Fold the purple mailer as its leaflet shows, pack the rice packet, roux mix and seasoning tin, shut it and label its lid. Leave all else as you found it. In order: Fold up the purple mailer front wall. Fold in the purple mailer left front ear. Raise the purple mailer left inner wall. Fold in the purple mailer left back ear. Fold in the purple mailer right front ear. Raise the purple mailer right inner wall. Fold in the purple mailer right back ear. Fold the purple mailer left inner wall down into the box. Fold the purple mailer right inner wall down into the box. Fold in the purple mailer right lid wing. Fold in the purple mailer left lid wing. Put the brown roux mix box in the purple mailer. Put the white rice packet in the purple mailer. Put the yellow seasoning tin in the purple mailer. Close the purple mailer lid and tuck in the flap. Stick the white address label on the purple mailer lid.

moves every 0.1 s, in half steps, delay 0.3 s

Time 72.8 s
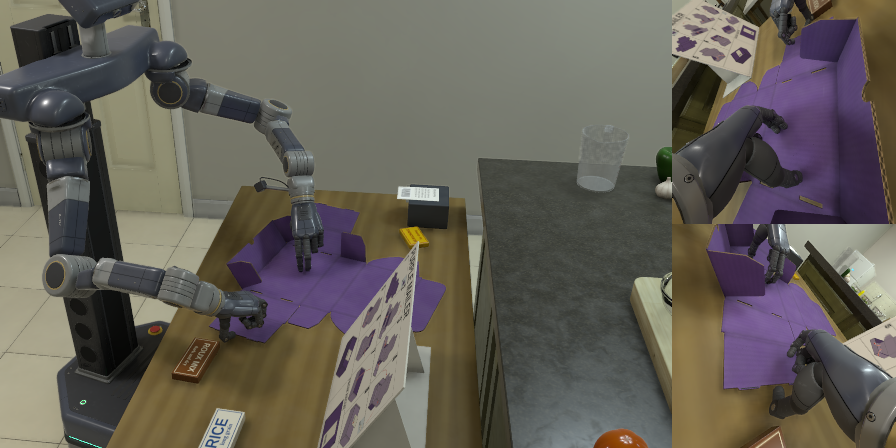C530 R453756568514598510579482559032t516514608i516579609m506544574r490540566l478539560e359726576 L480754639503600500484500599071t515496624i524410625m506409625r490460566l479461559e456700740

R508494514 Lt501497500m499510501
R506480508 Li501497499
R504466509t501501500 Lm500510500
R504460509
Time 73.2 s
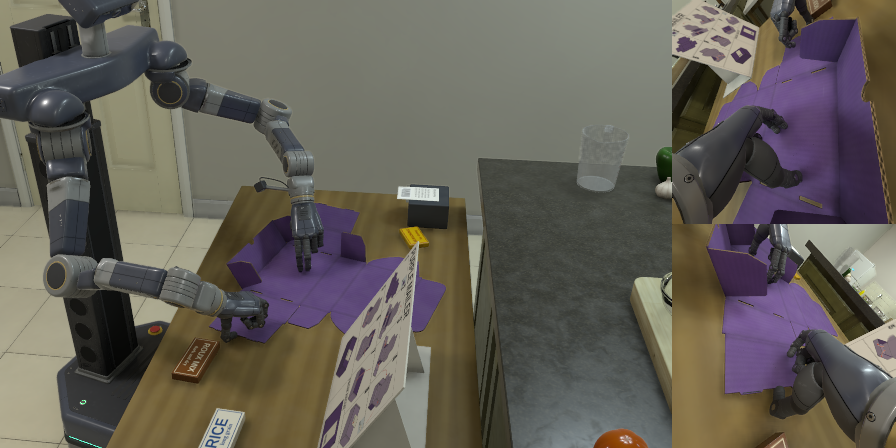C530 R454757570514598510579483559032t515514608i516579609m506544574r490540566l478539560e360727577 L480754639503600500484501599072t515496624i524410625m506409625r490460566l479461559e456700740

R505454513 Li500499500m500508501
R507448517
R509442522 Li499499501
R511442528 Lt502495501i499500501m501507502
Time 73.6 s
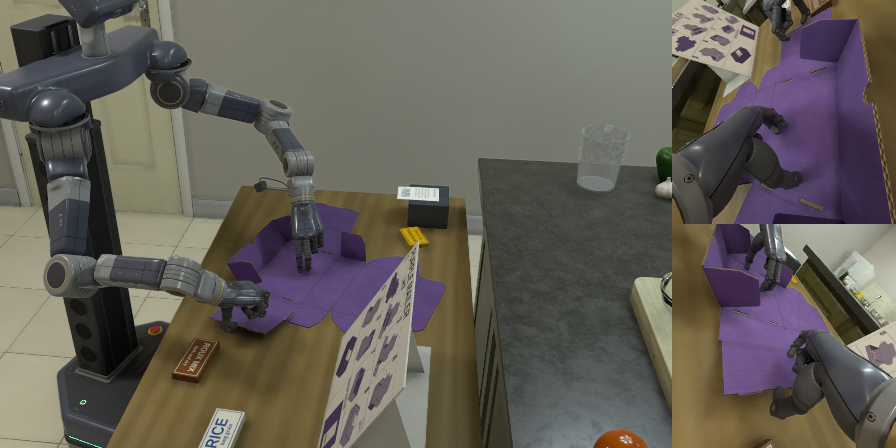C530 R454750571515598510579482559033t515514609i516579609m506544574r490540566l478539560e360725576 L480754639503600500484500599073t515498624i525408625m506411624r490460566l479461559e456700740

R514446533e515480485 Lm501506502
R517448536t502501499e517480484 Li499500500
R519454540
R517462543 Li498501500m501505501
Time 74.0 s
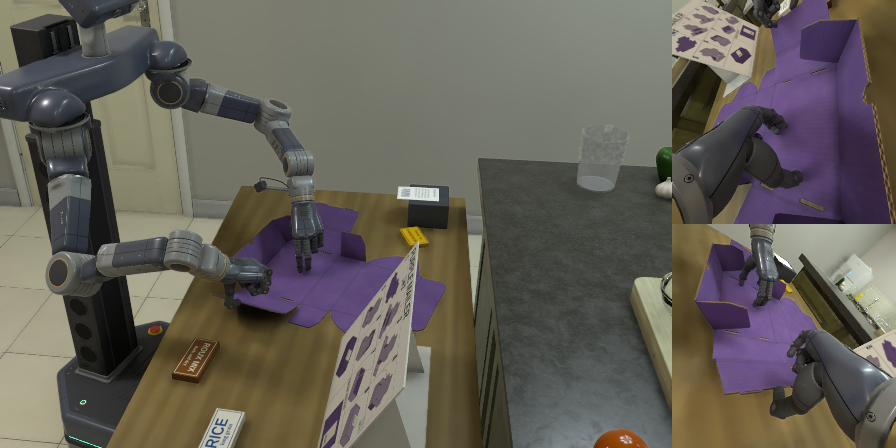C530 R456738576515598510579482559032t515514609i516579609m506544574r490540566l478539560e363723574 L480754639503600500484501599071t515496624i525409625m506411625r490460566l479461559e456700740

R517468541t501501500
R514474535
R502498506
R489528474 Li499502500m501504501
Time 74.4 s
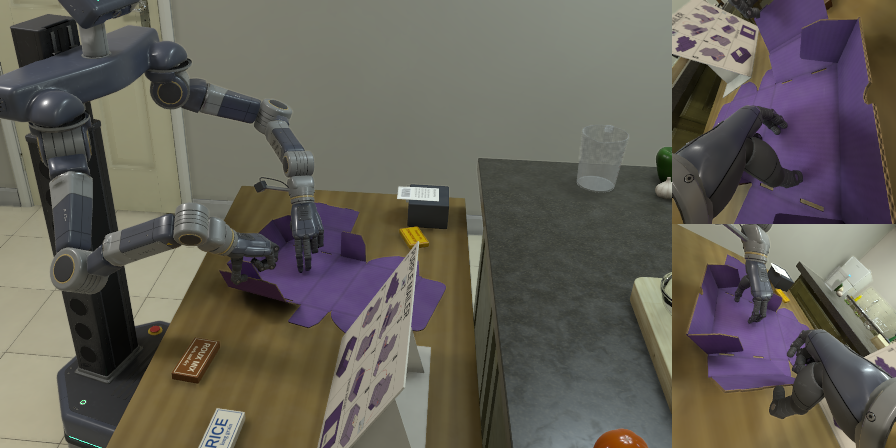C530 R460728584514598510579483559032t516515608i516579609m506544574r490540566l478539560e367719571 L480754639503600500484500599071t515497625i524409625m506412625r490460566l479461559e456700740

R479554448t501500501 Lt501496500i499502500m501504502
R474568437
R476564443 Lm502503502
R481548454e479506502 Li499503500
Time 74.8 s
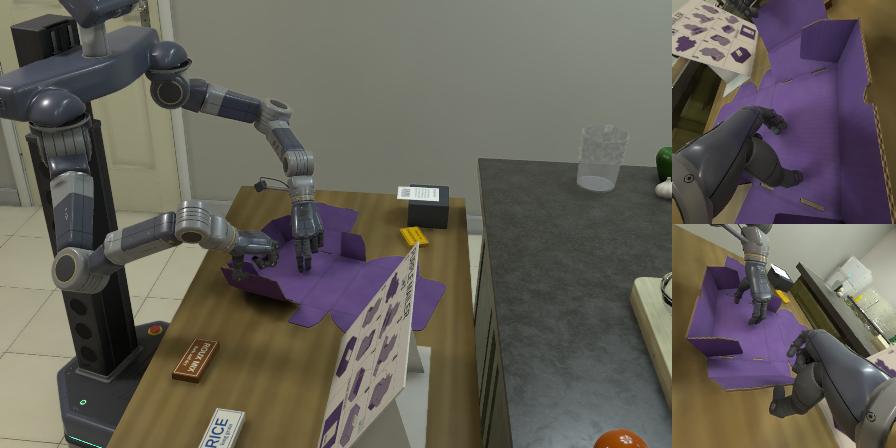C530 R459730583514598510579483559031t516515608i516579609m506544574r490540566l478539560e367719571 L480754640503600500484500599071t515496625i524409625m506412625r490460566l479461559e456700740

R491522463 Lm502502502
R505498470t499500499 Lt500496500i499503501m501502502
R528484480
R554478489 Li500502501m501501502
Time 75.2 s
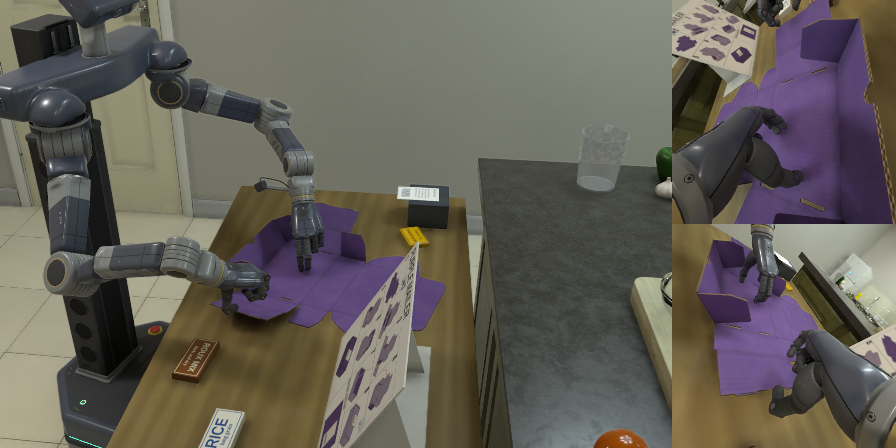C530 R454741572514598510579482559031t516515609i516579609m506544574r490540566l478539560e362722573 L481754640503600500483500599071t516496624i523410625m507412625r490460566l479461559e456700740

R578488500t500499500
R594502509
R593516516 Lt499498501m501500502
R586524521
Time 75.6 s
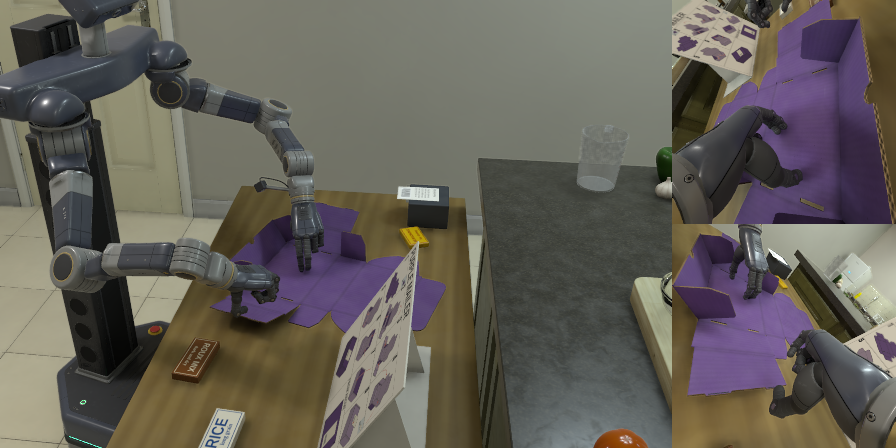C530 R463738568514598510579482559031t516515608i516579609m506544574r490540566l478539560e367717570 L481754640503600500483501599069t516495624i523410626m507411625r490460566l479461559e456700740

R564538525
R541550531 Lt499499500i501502500m500499501
R521558524e511512517
R511556515e505510511 Lt499500499i501502499
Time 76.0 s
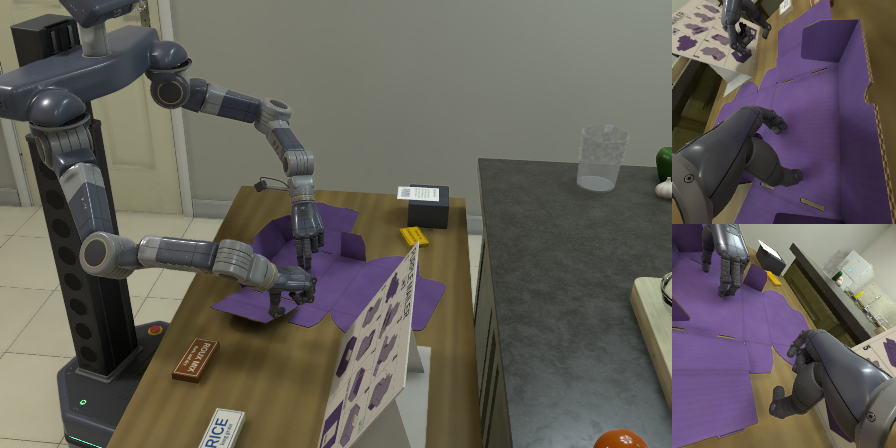C530 R482742571514598510579482559032t516514608i516579609m506544574r490540566l478539560e384710572 L481754640503600500483500599069t516495625i523410626m507411625r490460566l479461559e456700740

R502536506e503508507 Lm500499501
Lt498501500i501503500
Lm500498502
R501500502
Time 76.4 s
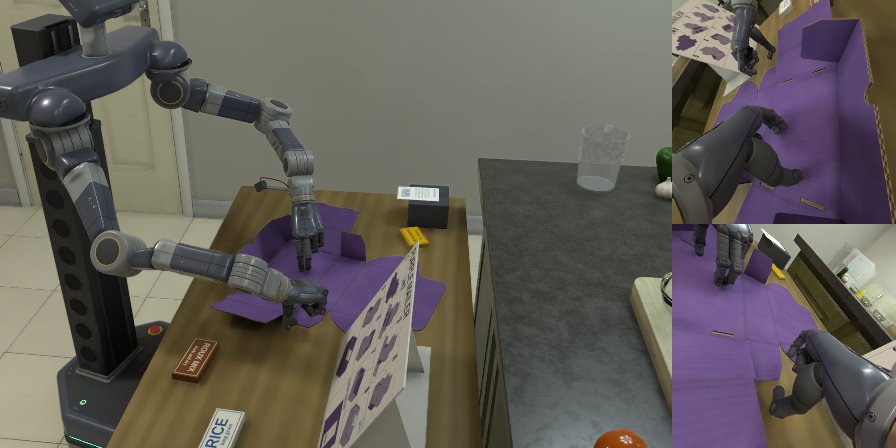C530 R486754576514598510579483559032t516514608i516579609m506544574r490540566l478539560e388711575 L481754640503600500483500599069t516495624i523410625m507411625r490460566l479461559e456700740

R501502502 Lt498501500
R502512506 Lm500497502
R504522509 Lt498502500
R505518511 Li501502501
